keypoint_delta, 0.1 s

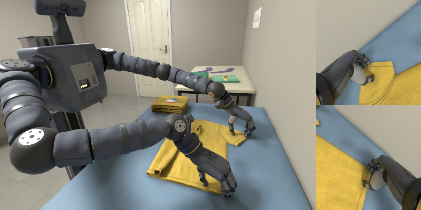R 136 415 348, 4 100 -1, 92 -4 -38, 36, tips 15 22 124, 21 72 125, 4 73 126, -12 73 122, -28 75 109. L 328 415 600, 3 100 -1, -92 3 38, 35, tips 15 -22 125, 21 -72 125, 4 -72 125, -13 -73 122, -28 -75 109. Base. Camera 432, -3 38 92, 100 8 0

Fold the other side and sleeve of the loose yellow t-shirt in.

R498504500511499496490500505t501511498i500495499m500496499r500494500l500494500 L498505501510500497492501505t501490498i500504500m500502499r500506500l500506500 B500500500
